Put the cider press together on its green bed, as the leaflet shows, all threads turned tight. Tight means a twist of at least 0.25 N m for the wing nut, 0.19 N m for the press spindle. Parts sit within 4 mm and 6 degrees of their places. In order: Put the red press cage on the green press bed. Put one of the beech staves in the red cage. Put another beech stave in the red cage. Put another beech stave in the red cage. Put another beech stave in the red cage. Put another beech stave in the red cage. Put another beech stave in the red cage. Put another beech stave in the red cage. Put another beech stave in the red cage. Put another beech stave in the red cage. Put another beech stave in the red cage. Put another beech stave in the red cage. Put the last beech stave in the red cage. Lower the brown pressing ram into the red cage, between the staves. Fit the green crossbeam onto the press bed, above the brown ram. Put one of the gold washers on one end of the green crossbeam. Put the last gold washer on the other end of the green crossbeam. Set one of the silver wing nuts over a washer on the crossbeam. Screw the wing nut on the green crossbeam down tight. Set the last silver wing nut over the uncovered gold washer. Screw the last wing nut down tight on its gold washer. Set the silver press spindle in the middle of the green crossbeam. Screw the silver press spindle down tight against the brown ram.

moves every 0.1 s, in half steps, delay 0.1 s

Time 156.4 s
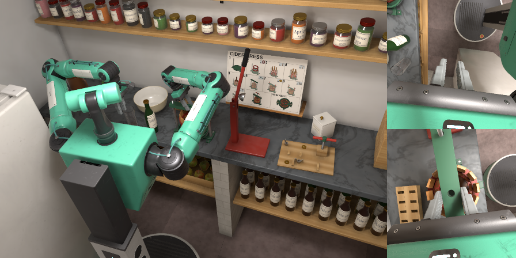C542 R466783611537591482458499409036e503710551 L392737554501600501454501411021e312699597

hold
hold
hold
R500496497
R494480498
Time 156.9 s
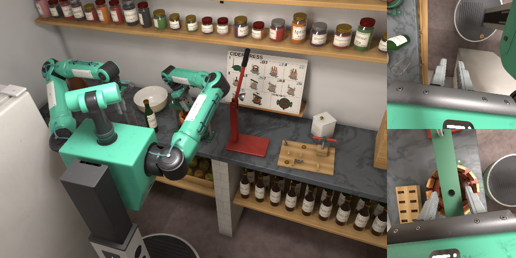C542 R466783611537591482458499409053e503710551 L392737554501600501454501411021e312699597

R488462496500500503500
R493452477503498510500
R506454449505496516489
R529472426507496518500
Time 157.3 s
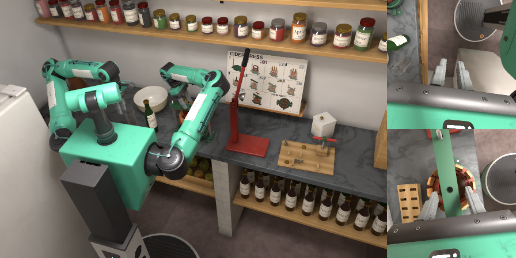C542 R464777610535592483459499409053e505707550 L392737555501600501454501411021e312699597

R550492415506496515500
R567512406505498514500
R580522402503500512500e600516405
R587530403504500511500e595520396
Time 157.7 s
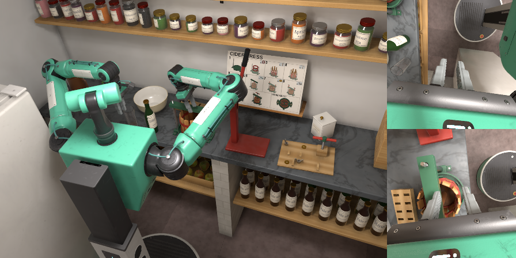C542 R473774594525596489462499408042e524705534 L392737554501600501454501411021e312699597

R589534407503500510500e590528390
R593536412503500510500e580536385
R598538419502500507500
R601542424502500507500
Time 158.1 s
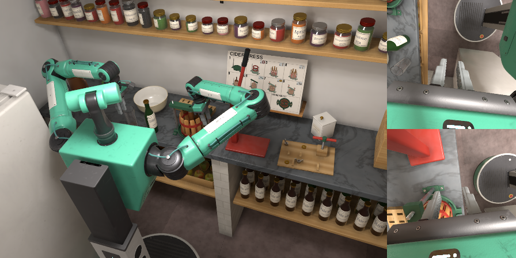C542 R492781574518598492462499407042e542710510 L393737554501600501454501411021e312700597

R602544429502500507500
R604546436502500507500e538544381
R606548440504500505500e528544385
R607548446504500505500e518542395
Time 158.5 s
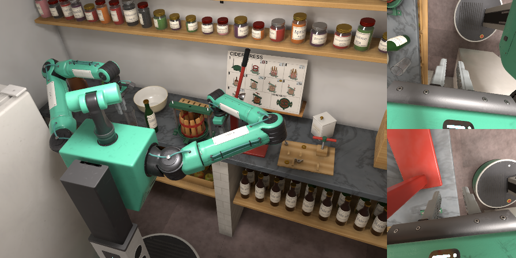C542 R514791560512599494463499407042e553720484 L393737554501600501454501411021e312700597

R611550451504502505500
R612550460502502504500
R612554462502500504500
R613554468502500504500
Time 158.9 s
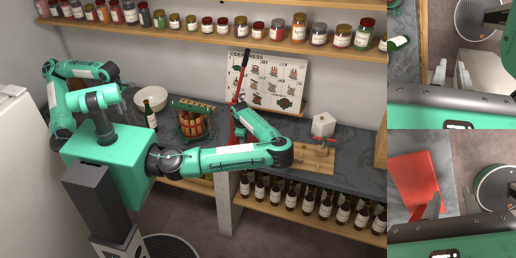C542 R537802549508600497462500408042e556729463 L393737554500600501454501411021e312700597

R615554472504500505500
R615554478504500505500
R615554482502500504500e500504507
R611552490502500504500e503500522
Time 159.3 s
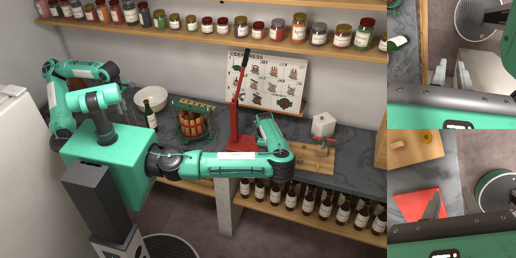C542 R562814543503600498462500407042e555734454 L393737554500600501454501411021e311700597

R602546495e503500532
R578536497502500501500e503502532
R551522499
R524510501
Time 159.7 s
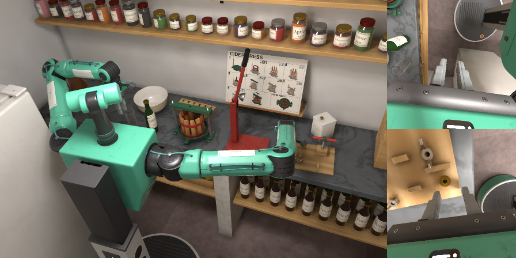C542 R583825541500600499462499407042e556735459 L393737554500600501454501411021e311700597

hold
hold
hold
hold
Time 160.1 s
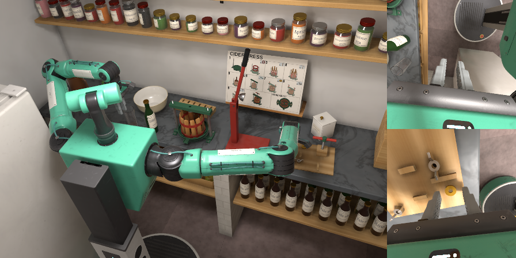C542 R587826541500600500462500407042e556735461 L393737554500600501454501411021e311700597

hold
R496496499
R494496501502500501500
hold
R497498498500500500500
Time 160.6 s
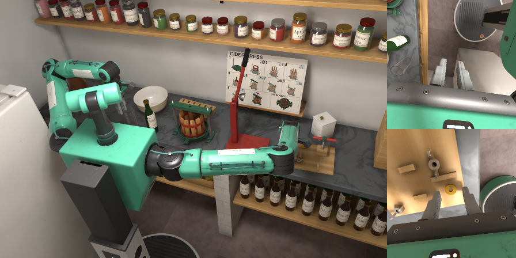C542 R586826541500600500462500407042e556735461 L393737554500600501454501411021e311700597

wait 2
R500504500
R502512501
R500516500
R498514499
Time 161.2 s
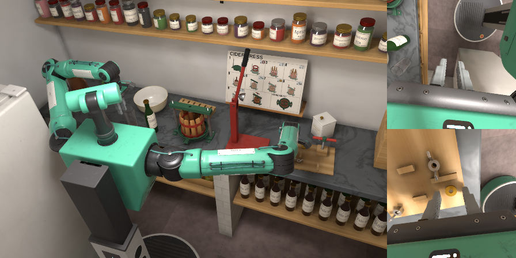C542 R586828541500600500462500407042e556735462 L393737554500600501454501411021e311700597

hold
hold
hold
R498498499500500500460
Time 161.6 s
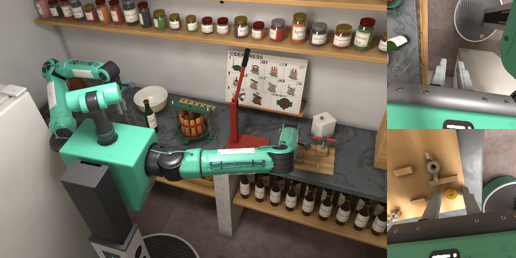C542 R587830541500600500462500407042e556736462 L393737554500600501454501411021e311700597

R498498499500500500460
R498498499500500500460
hold
hold
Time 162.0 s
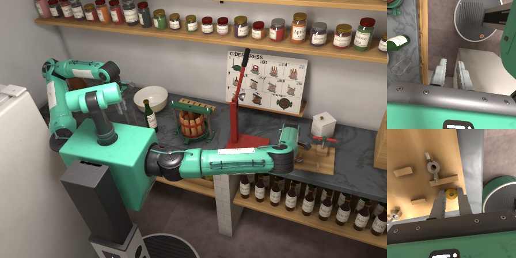C542 R587830541500600500462500407022e556736463 L393737554500600501454501411021e311700597

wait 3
R496472499
R493446500
R476422505
R450414509502500501500
R422418516
